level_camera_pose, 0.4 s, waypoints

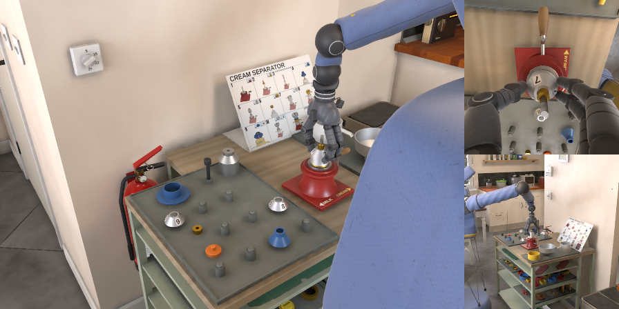R 257 698 1192, 0 100 0, 57 0 -82, 54, tips 0 -39 177, 15 37 178, -15 38 178. Base. Camera 849, -1 51 86, 100 3 0
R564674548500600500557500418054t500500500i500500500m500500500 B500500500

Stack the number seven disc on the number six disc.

R564674548500600500557500418063t500495500i500504500m500505500
